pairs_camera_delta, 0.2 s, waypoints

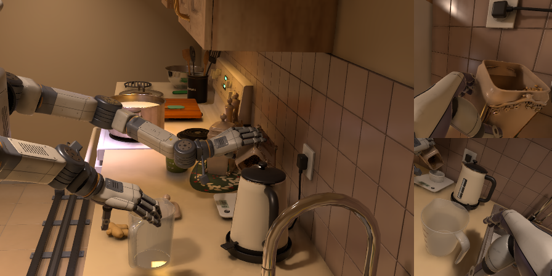R -174 188 1164, 10 81 58, 98 -19 10, 96, tips 15 -12 123, 21 106 124, 4 106 125, -13 107 122, -28 104 102. L 139 35 1663, 69 15 71, -66 53 53, 90, tips 21 2 124, 20 -108 122, 5 -98 126, -13 -99 123, -27 -96 106. Base. Camera 704, 4 -95 -30

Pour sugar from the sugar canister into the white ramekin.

R: position x=-1 y=+0 z=-1 rotation rx=+0.0 ry=+0.0 rz=-0.1 thumb thumb_x=+0 thumb_y=+0 thumb_z=+0 index index_x=+0 index_y=+0 index_z=+0 ring ring_x=+0 ring_y=+0 ring_z=+0 | L: position x=-1 y=-3 z=-6 rotation rx=+3.0 ry=-1.1 rz=-1.0 grip=-15 thumb thumb_x=-3 thumb_y=-45 thumb_z=-6 index index_x=+1 index_y=+14 index_z=+4 middle middle_x=-1 middle_y=+14 middle_z=-1 ring ring_x=+0 ring_y=+0 ring_z=+0 little little_x=+0 little_y=-2 little_z=-1 | base forward=+0 left=+0 turn_left=+0.0
